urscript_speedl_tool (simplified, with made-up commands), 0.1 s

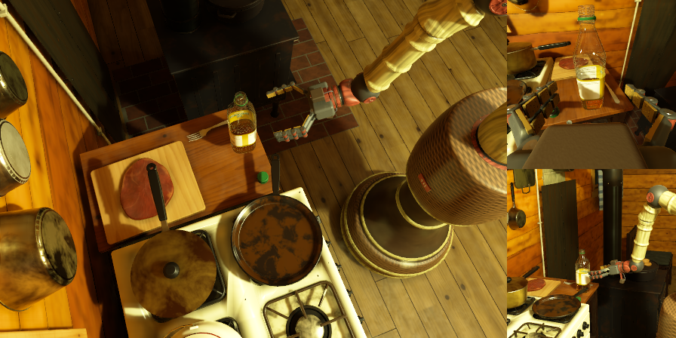R 52 967 567, -94 30 -15, -16 1 99, 132. Camera 1081, 0 92 38, 100 0 0

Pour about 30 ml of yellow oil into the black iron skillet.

speedl(in_tool([-0.019, 0.004, 0.006, 0.21, 0.14, 0.01]), a=5)
rq_move(0)
